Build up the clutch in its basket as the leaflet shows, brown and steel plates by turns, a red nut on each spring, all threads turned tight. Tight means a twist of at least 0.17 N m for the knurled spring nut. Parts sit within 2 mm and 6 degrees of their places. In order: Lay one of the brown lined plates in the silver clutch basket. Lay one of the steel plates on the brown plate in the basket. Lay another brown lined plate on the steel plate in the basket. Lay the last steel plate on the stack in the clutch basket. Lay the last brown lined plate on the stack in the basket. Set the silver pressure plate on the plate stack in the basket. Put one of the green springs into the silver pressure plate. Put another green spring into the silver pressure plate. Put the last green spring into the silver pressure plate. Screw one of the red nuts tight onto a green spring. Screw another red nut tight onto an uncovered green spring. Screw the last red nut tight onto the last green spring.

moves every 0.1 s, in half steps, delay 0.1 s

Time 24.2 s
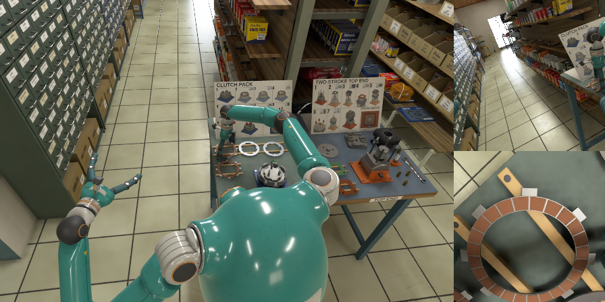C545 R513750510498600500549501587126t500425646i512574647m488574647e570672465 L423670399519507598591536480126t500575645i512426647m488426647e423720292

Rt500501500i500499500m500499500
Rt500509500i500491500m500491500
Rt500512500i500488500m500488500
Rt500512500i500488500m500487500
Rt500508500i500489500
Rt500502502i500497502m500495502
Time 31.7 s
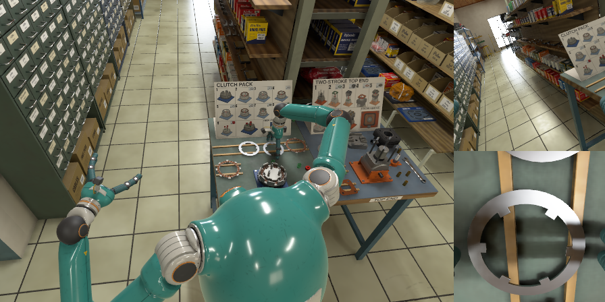C545 R576749514499600500486500599126t500427645i512572647m488572646e619663459 L423670399519507598591536480126t500575645i512426647m488426647e423720292

hold
R499504498498500501500
Rt500505500i500496500m500495500
R500502500t500513500i500488500m500487500
Ri500488500
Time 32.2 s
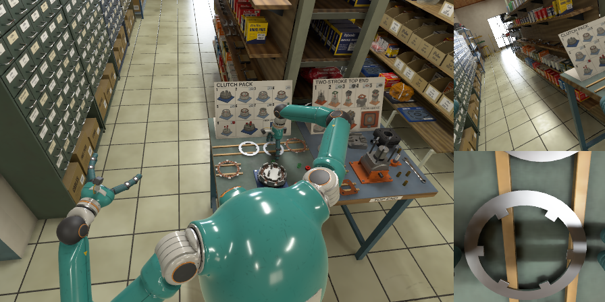C545 R576750514498600500486500599124t500429645i512571646m488571646e619664459 L423670399519507598591536480126t500575645i512426647m488426647e423720292

Rt500510500i500487500m500486500
Rt500497501i500499501m500498501
Rt500502502i500495502m500494502
Rt500508502i500492502m500491502
Rt500515501i500488501m500487501
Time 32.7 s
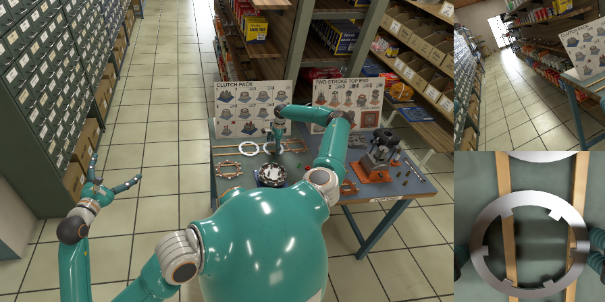C545 R576750514498600501486499599106t500437647i512561647m488560647e619664459 L423670399519507598591536480126t500575645i512426647m488426647e423720292

Rt500513501
Rt500513501i500488501m500487501
Rm500486501
Rt500513501i500488501
hold
R501502497
R501480497
R501452497497502499500
R500420496500510500500e510458490
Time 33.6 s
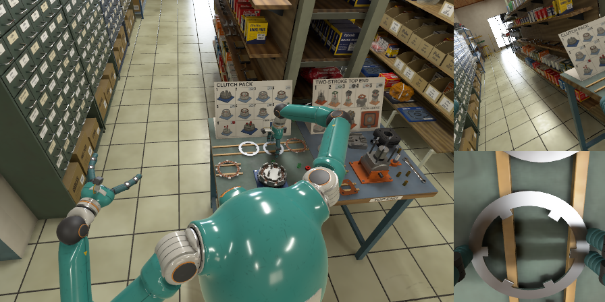C545 R576749513498600500486500599101t500439646i512558647m488558647e619663459 L423670399519507598591536480126t500575645i512426647m488426647e423720292

R497404488500516500500e514450485
R494406466500518500500e524452477
R491422441499520498500
R487450417499520498500
R483476403498518501500
